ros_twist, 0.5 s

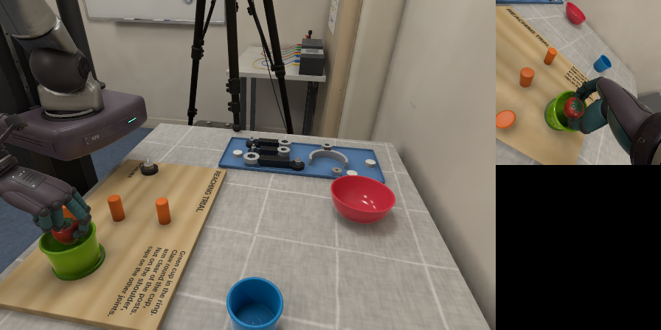R 273 -230 109, 0 1 -100, 93 37 0, 41, tips 15 18 125, 24 75 125, 7 73 125, -10 43 56, -22 42 51. Base. Camera 743 -465 498, -35 78 -52, 91 42 1

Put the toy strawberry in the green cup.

twist: {linear: {x: -0.001, y: 0.000, z: -0.006}, angular: {x: 0.00, y: 0.00, z: 0.00}}
gripper: {position: 0.026}
thumb: {thumb_x: 0.000, thumb_y: 0.000, thumb_z: 0.000}
index: {index_x: -0.002, index_y: 0.000, index_z: 0.000}
middle: {middle_x: 0.000, middle_y: 0.000, middle_z: 0.000}
ring: {ring_x: 0.000, ring_y: 0.000, ring_z: 0.000}
little: {little_x: 0.000, little_y: 0.000, little_z: 0.000}
cmd_vel: {linear: {x: 0.000, y: 0.000}, angular: {z: 0.000}}
